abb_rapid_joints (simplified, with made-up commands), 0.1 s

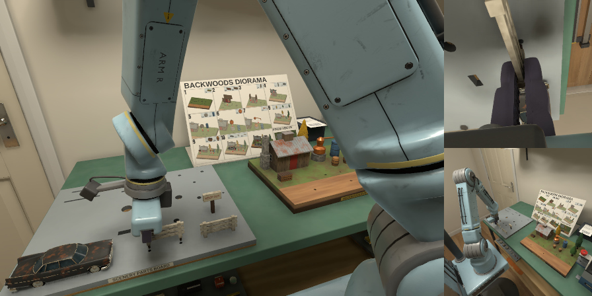R joints -53 26 -12 129 25 26 97, 339 287 59, 0 14 -99, -100 -1 0, 6. Torso joints 518. Base. Camera -37 244 370, 88 -26 -39, -29 -96 -3
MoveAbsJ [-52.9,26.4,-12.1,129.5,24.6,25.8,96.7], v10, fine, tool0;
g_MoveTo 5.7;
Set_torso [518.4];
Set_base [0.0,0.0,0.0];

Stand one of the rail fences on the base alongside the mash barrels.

MoveAbsJ [-54.5,21.5,-16.1,129.4,18.7,31.8,97.6], v200, fine, tool0;
g_MoveTo 3.4;
